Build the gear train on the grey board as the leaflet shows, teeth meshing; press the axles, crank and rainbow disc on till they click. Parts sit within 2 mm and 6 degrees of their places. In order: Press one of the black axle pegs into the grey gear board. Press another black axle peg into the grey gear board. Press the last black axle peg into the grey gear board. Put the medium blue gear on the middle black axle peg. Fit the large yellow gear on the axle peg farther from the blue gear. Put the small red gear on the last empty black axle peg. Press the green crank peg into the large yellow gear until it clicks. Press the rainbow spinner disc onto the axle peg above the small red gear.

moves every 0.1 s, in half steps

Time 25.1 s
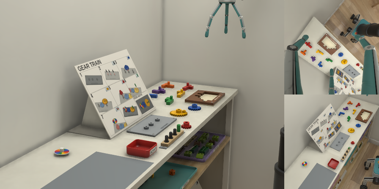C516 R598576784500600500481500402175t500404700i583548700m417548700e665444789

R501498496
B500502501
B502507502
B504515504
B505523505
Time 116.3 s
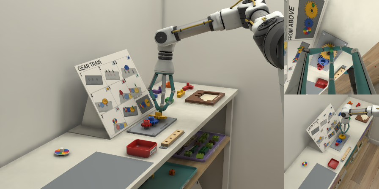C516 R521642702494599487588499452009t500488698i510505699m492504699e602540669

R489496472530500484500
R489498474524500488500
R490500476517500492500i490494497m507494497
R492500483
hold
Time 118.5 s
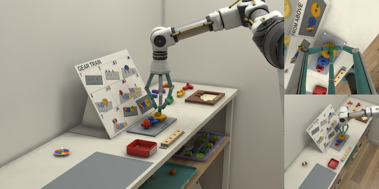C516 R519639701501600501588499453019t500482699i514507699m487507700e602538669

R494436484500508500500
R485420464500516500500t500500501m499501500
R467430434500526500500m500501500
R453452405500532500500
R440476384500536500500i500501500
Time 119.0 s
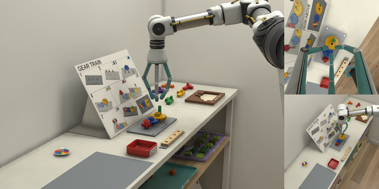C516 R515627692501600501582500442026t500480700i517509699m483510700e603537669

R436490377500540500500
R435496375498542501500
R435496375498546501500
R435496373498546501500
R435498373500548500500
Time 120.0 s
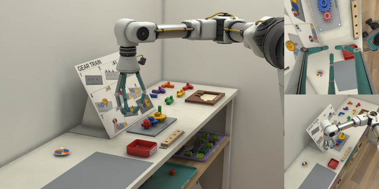C516 R487626642501600500531500405027t500480700i517510699m483510700e576555667

R414496387500544500500e390550462
R405498397500540500500e380556448
R398498406500536500500e380550440
R389496417499530502500
R382496428501524502500
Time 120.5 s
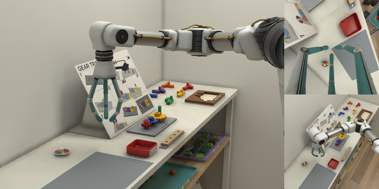C516 R468626621501600500504500400027t500480700i517510699m483510700e551566657

R373498442
R371500456
R374510467
R384526476
R411548484
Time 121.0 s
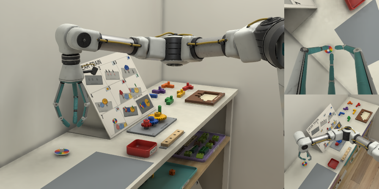C516 R441628612501600500497500400027t500480700i517510699m483510700e528570638

R440564491501500502500
R472566496
R490556499e495518488
R498534499
R501516498
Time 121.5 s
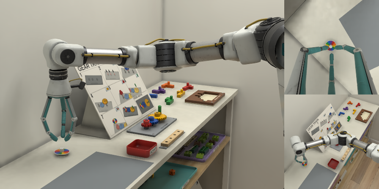C516 R433640611500600500497500400027t500480700i517510699m483510700e523573631

R502504499
R502500499
hold
hold
hold
R502504499
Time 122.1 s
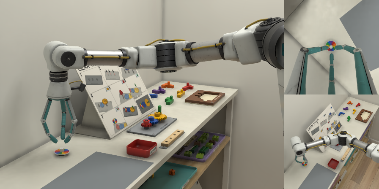C516 R433641611500600500497500400027t500480700i517510699m483510700e524574631

R502514501
R500528500
R500536500
R502536499
R502528499
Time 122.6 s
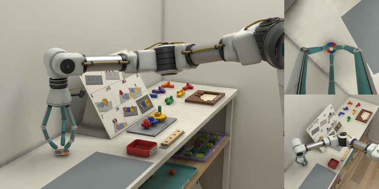C516 R433647611500600500497500400027t500480700i517510699m483510700e524576630

hold
R502506499
hold
hold
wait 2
Rt500506500i496498500m505497500
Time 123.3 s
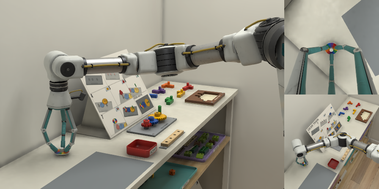C516 R433649611500600500497500400027t500480700i517510699m483510700e524577630

hold
Rt500506500m505497500
Rt500506500i496497500m505497500
Rt500506500m505497500
Rt500506500i496498501m505497500
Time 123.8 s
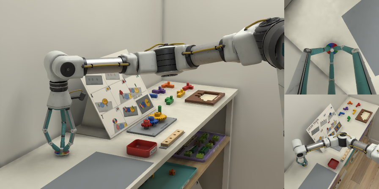C516 R433649611500600500497500400012t500489700i512507700m489506700e524577630

Rt500503498i498499499m504498498
Rt500507497i492495497m509495496
Rt500509496i489493495m512493495
Rm511493495
Rt500508497
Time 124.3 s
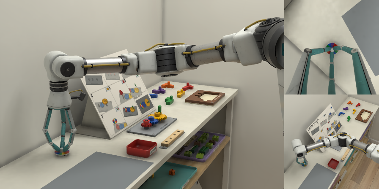C516 R433649612500600500497500400009t500491699i511506699m491506700e524577630

hold
hold
R504478499
R507458498
R515424500
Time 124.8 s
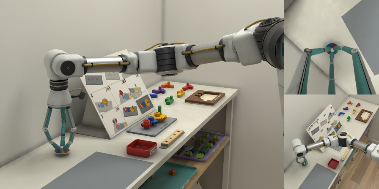C516 R433647612500600500497500400009t500491699i511506699m491506699e524576631

R529402500
R559404505
R591426510i488495496m510493496e558474571
R618456518501492498500
R633478524503482497500
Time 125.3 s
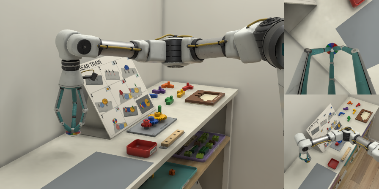C516 R445631613499600501498501400009t500491699i511507699m491506699e533571642

R640492535505470497500
R639496545507462496500
R631498557509456496500
R621498565511452497500
R608498573511452499500
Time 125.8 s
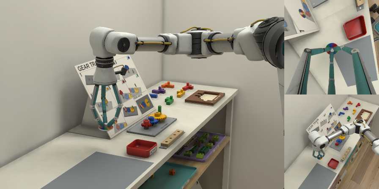C516 R472630624499600506524506403009t500491699i511507699m490506700e555566659

R600498579511450499500t500507498i489493495m511494496
R590496585510450501500
R584498591510450501500
R578498596510452503500
R577498602510452503500
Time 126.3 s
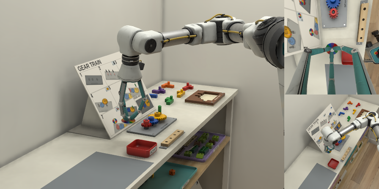C516 R490630642495599513556514418009t500491699i511506699m490506700e579554668

R577496608511452505500
R578498610509454505500e622420504
R572504604508460507500e609430497
R563512591507466506500
R544524565505476504500
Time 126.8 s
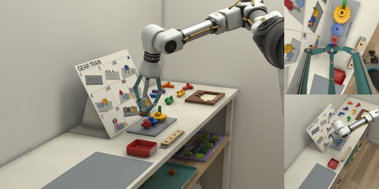C516 R504631664487598516577520440009t500491699i511506699m490506700e602539669

R528530539503484503500
R514524517
R507514506502496501500
hold
R502500499
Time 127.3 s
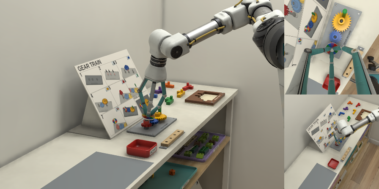C516 R507636669484597517581522446009t500491699i511506699m490506700e605536668

hold
hold
hold
R499500498498504501500
R496504501495506503500
R496508501
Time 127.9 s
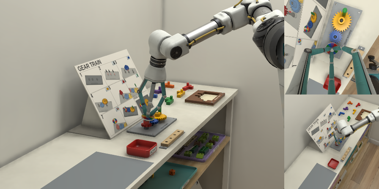C516 R507637670484598515580522444009t500491699i511506699m490506700e605536668

R498508501496504501500
R500504500
R498500501
R498498501
R497498503
